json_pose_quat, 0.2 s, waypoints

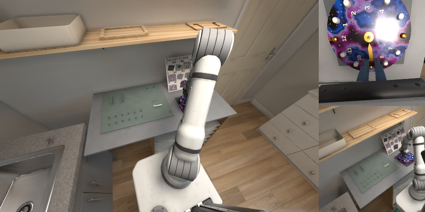R 461 -294 84, 1 0 -100, -100 4 -1, 13. Base. Head -21 50. Camera -4 122 705, 60 -23 -76, -36 -93 0
{"arm": {"position": [0.461, -0.294, 0.084], "rotation": [0.002, -0.693, 0.721, -0.003], "gripper": 0.013}, "base": [0.000, 0.000, 0.000], "head": [-0.372, 0.869]}

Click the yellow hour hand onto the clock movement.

{"arm": {"position": [0.461, -0.334, 0.085], "rotation": [-0.002, -0.674, 0.739, -0.005], "gripper": 0.000}}
